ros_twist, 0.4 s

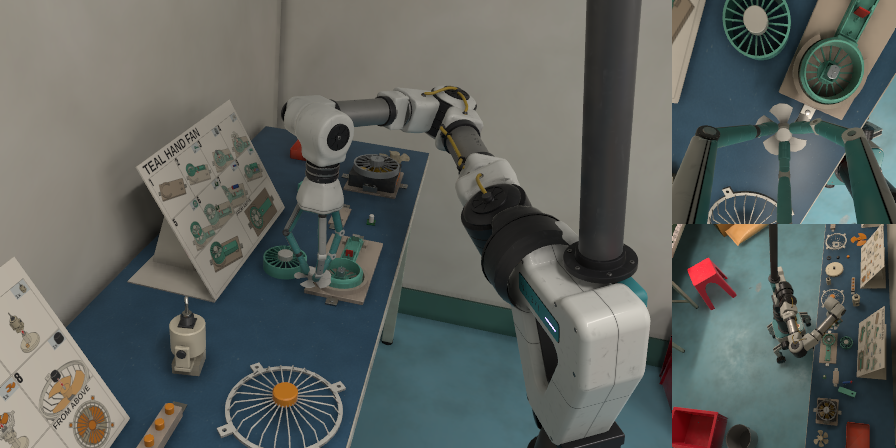R 364 -389 83, 0 0 -100, -87 49 0, 16, tips 0 -15 198, 12 7 199, -12 8 199. Base. Camera 547 600 760, -19 -85 -49, -98 17 8

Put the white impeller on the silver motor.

twist: {linear: {x: -0.119, y: -0.130, z: -0.030}, angular: {x: 0.00, y: 0.00, z: -0.54}}
gripper: {position: 0.001}
thumb: {thumb_x: 0.000, thumb_y: 0.000, thumb_z: 0.000}
index: {index_x: 0.000, index_y: 0.000, index_z: 0.000}
middle: {middle_x: 0.000, middle_y: 0.000, middle_z: 0.000}
cmd_vel: {linear: {x: 0.000, y: 0.000}, angular: {z: 0.000}}
